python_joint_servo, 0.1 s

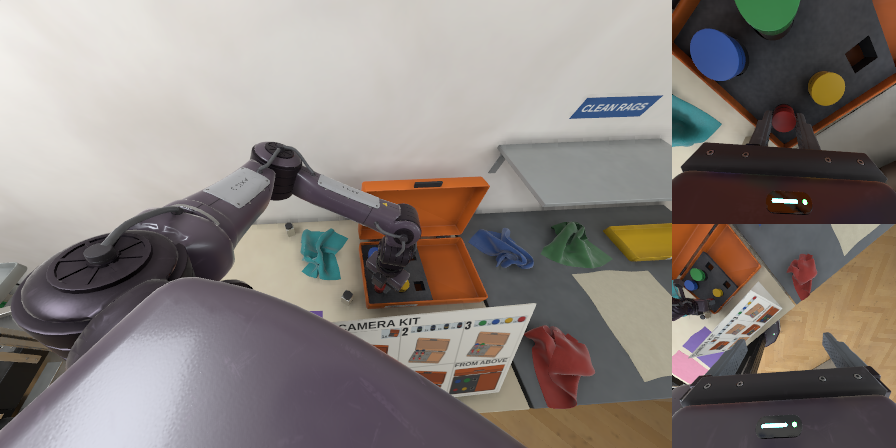R joints 3 146 16 107 -84 58 118, 379 -345 537, 0 0 -100, 0 -100 0, 110. L joints 71 22 -103 92 -71 -17 149, 402 51 60, -2 -1 -100, -17 -99 1, 33. Torso joints 833. Base. Head 32 54. Camera 117 37 733, 49 31 -81, 52 -85 0
right.servo_j([0.049, 2.547, 0.281, 1.874, -1.463, 1.016, 2.060])
right.gripper.move(0.110)
left.servo_j([1.242, 0.381, -1.790, 1.611, -1.232, -0.299, 2.607])
left.gripper.move(0.033)
torso.move(0.833)
base.move(0.000, 0.000, 0.000)
head.move(0.550, 0.949)

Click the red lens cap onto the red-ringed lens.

right.servo_j([0.048, 2.547, 0.281, 1.875, -1.463, 1.016, 2.061])
left.servo_j([1.239, 0.380, -1.792, 1.606, -1.228, -0.300, 2.602])
left.gripper.move(0.020)
head.move(0.548, 0.948)
